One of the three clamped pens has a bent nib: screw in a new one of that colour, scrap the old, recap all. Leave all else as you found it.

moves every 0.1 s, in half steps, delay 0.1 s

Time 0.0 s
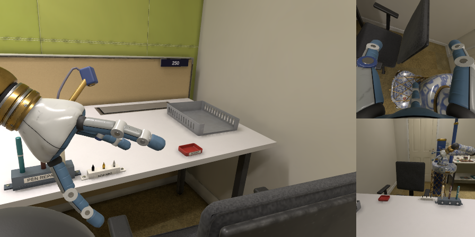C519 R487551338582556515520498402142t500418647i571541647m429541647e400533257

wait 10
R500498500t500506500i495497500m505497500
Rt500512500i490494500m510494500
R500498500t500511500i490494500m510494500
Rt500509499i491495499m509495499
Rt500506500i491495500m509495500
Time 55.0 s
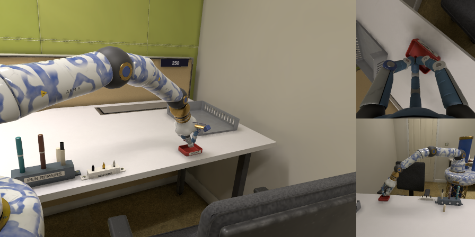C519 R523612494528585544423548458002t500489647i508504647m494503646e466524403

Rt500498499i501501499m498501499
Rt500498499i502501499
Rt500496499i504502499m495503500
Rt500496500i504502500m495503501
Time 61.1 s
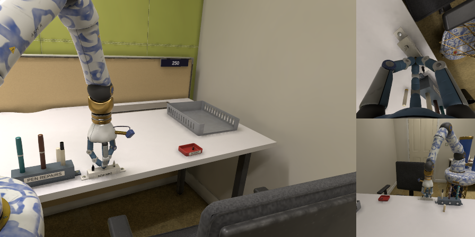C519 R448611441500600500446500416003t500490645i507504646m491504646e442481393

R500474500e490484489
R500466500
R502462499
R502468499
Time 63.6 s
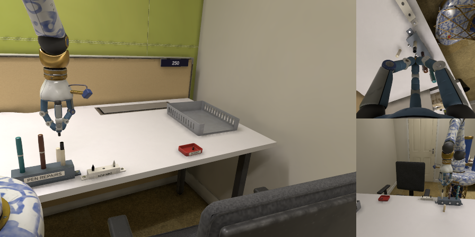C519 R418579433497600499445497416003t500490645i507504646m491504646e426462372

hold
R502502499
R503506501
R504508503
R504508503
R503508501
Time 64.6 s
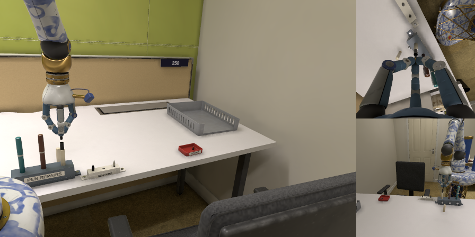C519 R419583433497600499445497416003t500490645i507504646m491504646e427463375

R500508500
R500508500i490494494m509495495
R500510500
R500510500
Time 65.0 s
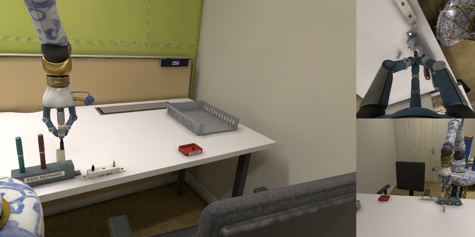C519 R419585433497600499445497416003t500490645i508504646m491504646e427464376

R500510500
R500510500
R500510500
R500500500
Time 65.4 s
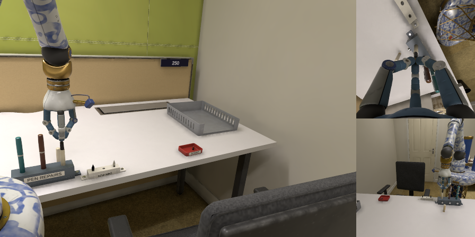C519 R419587433497600499445497416003t500490645i508504646m491504645e427465377

R500498500
hold
hold
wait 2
R500500500500504500500t500504498i494496497m505498498
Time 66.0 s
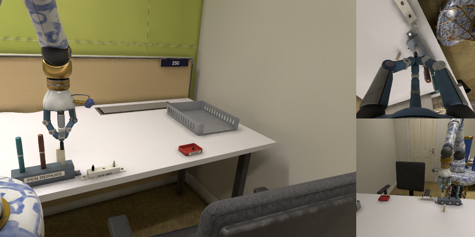C519 R419586433497600499445497416003t500490645i508504646m491504645e427465377

R500500500500508500500t500501500i499500500m501500500
R500500500500508500500t500499500i501500500m499500500
R500500500500508500500t500498500i501501500m499501500
R500502500500502500500t500498499i502501499m498501499
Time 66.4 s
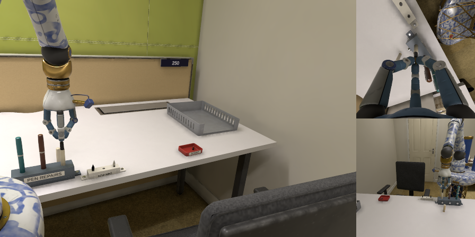C519 R419586433497600499442497419005t500489646i509505647m490505646e427464377

R500502500500496500500t500498500
R500500500501488497500m498501500
R500500500503482496500i502501500
R500500500503480496500i503502501m499501501
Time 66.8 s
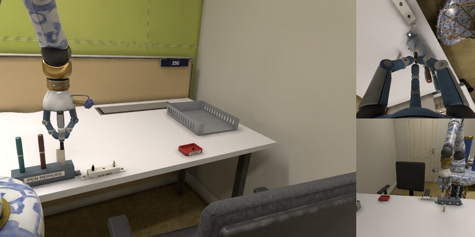C519 R419587433498600499444498417009t500487646i510505646m489506645e427465377

R501500502501480497500t500499501m499501501
R501500502501486497500t500498501m499501501
R500500500501490497500t500501501i497499500m502500501
R500498500500492500500t500505500i495498500m504498500
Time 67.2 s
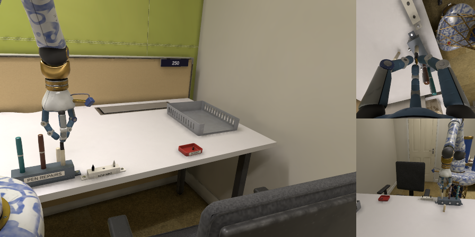C519 R419587433500600500456500410013t500486646i513507647m487507646e427464377

R500498500500492500500m505498500
Rt500506500i495497500m505497500
R500500500t500503500i499500500m501500500
Rt500503498i495497497m505497497
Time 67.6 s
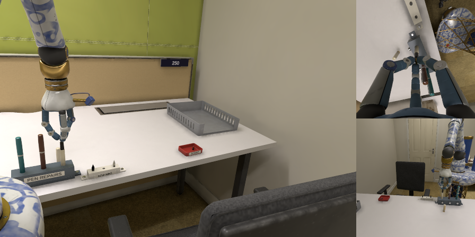C519 R419587433500600500461500408006t500490647i510506648m490506648e427464377

Rt500506496i490494494m509495494
Rt500508495i488492492m513493492
Rm512494493
R500502500500508500500
R500502500500522500500i489494493
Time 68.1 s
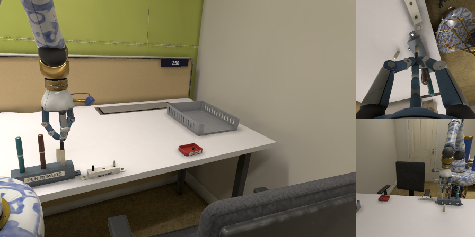C519 R419587433500600500459500409003t500491646i509505647m491505647e427464377

R500502500501550502500t500505498i492496496m508496496
R500502500502582504500t500506497i491495495m509496495
R502502499500602504500i490494494m510495495
R500502500499610503500t500508496i488493493m511495494
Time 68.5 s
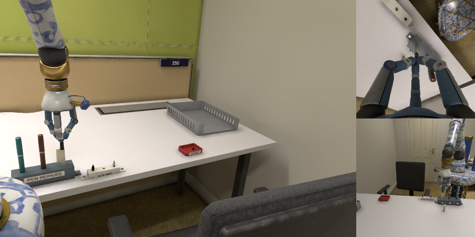C519 R419587433500600501423500436004t500491646i509505647m491505647e425464377

R498502501499610503500
R500502500502612504500
R499502498502612504500e467500500
R497502499499610503500
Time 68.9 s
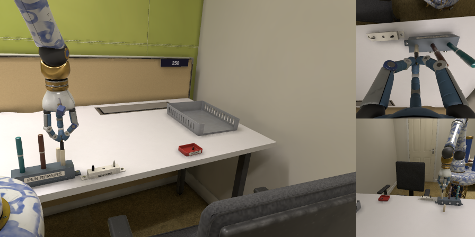C519 R419587433500600501401500515003t500491646i509505647m491505646e419464377

R498502501499610503500
R498502501500610504500
R496502500502610504500
R498502501501610502500
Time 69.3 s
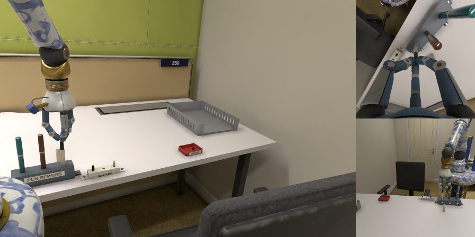C519 R419587433500600500445500583003t500491646i509505647m491504646e413464377

R498502501499608503500
R496502502500610504500
R496502502502608504500e464508499
R498502501501610502500
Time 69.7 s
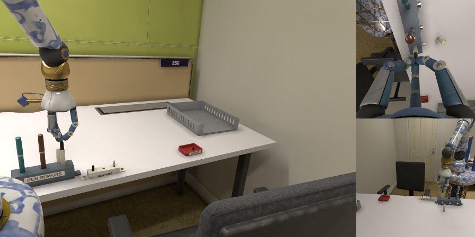C519 R419587433500600500534500594003t500491646i508505646m491504646e405466377

R498502501499610503500
R498502501499612503500
R498502501501612502500
R498502501501610502500
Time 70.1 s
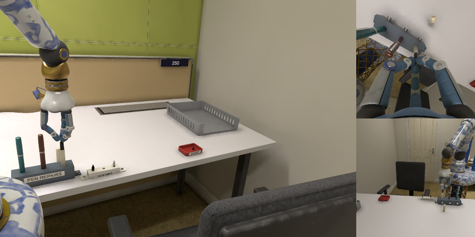C519 R419587433500600500593500537003t500491646i508505646m491504646e398468377

R498502501501610502500
R498502501501610502500e457520503
R498504501499610503500
R500504500499610503500
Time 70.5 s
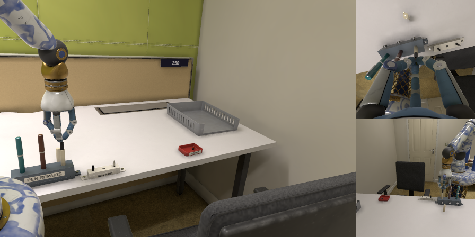C519 R419587433500600500594500466003t500491646i509505647m491505646e392470377

R499502498501604502500
R499502498501590502500
R499504498498564501500t500504498i494497497m506498497
R499502498498534501500t500501500i499500500m499500500
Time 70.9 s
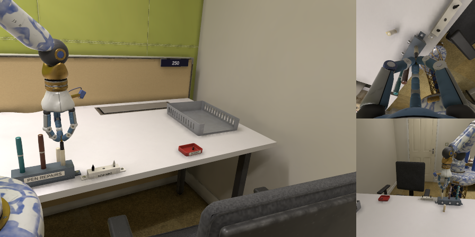C519 R419587434500600500544500410004t500491646i509505647m491504646e383475378

R499502498500516500500t500499500i500501500m499501500
R499504498500510500500t500499500i501501500m498501500
R499502498500490500500t500498499i501501499m498501500
R500500500500456500500t500498499i502501499m497502500
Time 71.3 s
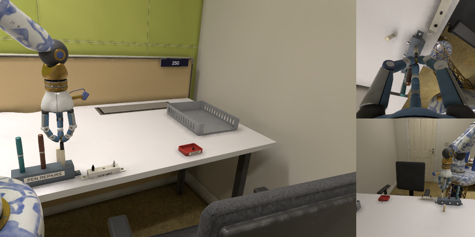C519 R419587433500600500538500407007t500489647i511506647m490505646e382476378

R500500500499424498500t500496499i503502499e521486499
R501500502499404498500t500498500m498501500
R501498502501396497500t500498500m499501500
R502498499502394499500
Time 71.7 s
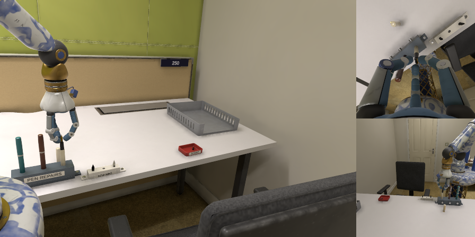C519 R419587434500600500589500454014t500485646i513508646m487507646e389472378

R500498500499392498500
R501498502499392498500
R500500500501392497500e530488499
R502500499501394497500
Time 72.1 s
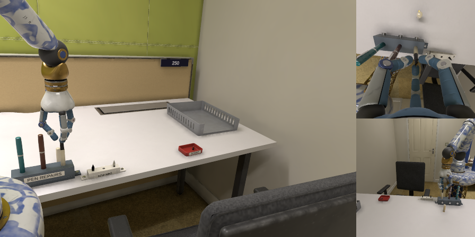C519 R419587433500600500594500534015t500485646i514508646m487507646e397468377

R500498500499394498500
R501498502499394498500
R500500500499392498500
R500500500501392497500
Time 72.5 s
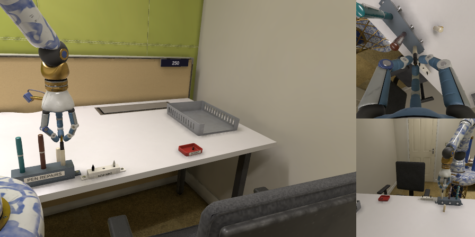C519 R419587433500600500548500588015t500485646i514508646m487507646e403466377

R501498502501392497500
R502498499498392496500
R500500500498394496500
R500500500499392498500
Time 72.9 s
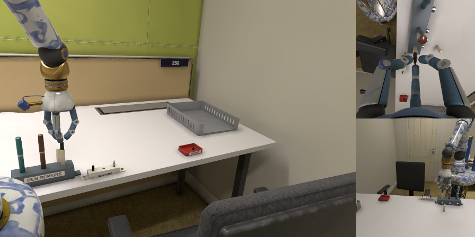C519 R419587433500600500468500595015t500485646i514508646m487507646e410465377

R500500500499392498500
R500500500501394497500e520498500
R501500502501392497500
R502500499498392496500
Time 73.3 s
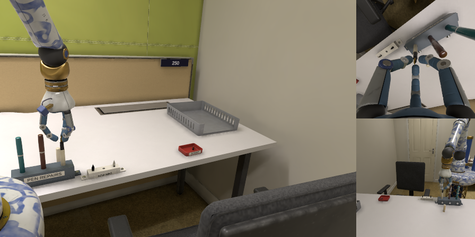C519 R419587433500600501409500541015t500485646i514508646m487507646e415464377

R502500499498394496500
R500500500499394498500
R500498500501392497500
R500498500500394496500
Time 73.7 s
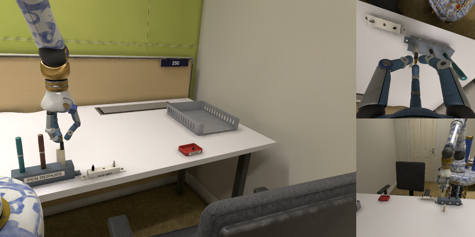C519 R419587433500600500413500451015t500485646i514508646m487507646e423464377

R500500500498402496500t500504500i497498500m504498500
R500502500499414498500
R502500499500440500500i497498500m504498500
R500498500500472500500t500504501i496498500m504498500
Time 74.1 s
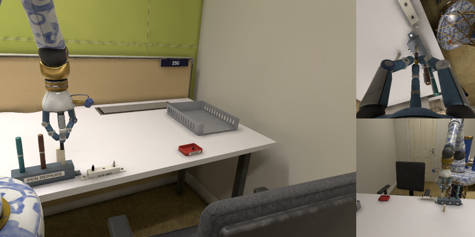C519 R419587433500600500458500409008t500488646i511507646m490506647e428465377

Ri496498500m504498500
R500500500t500504500i500500501m505497500
Rt500502499i497498498m503498498
R500502500500510500500t500505497i492496495m507496495
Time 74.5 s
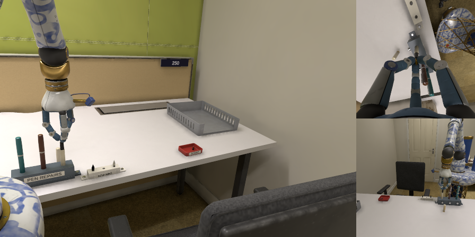C519 R419587433500600500461500408005t500490647i511506647m492505648e428465377

R500502500500524500500t500505496i491495494m508496494
R500500500501550502500i492496495
R500500500501582502500i493496496
R500500500501602502500i492497497e467498500
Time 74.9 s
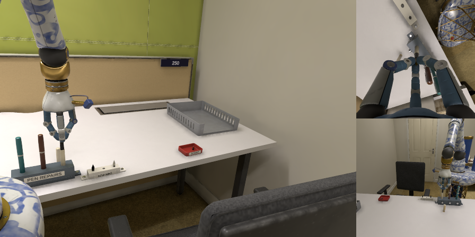C519 R419587433500600500429500429003t500491646i510505646m492504646e425465377

R498500501502608504500t500506497i491497496m509495495
R497498499502608504500t500507497i490496495m510495494
R500498500500610504500i489496494
R498500501499610503500
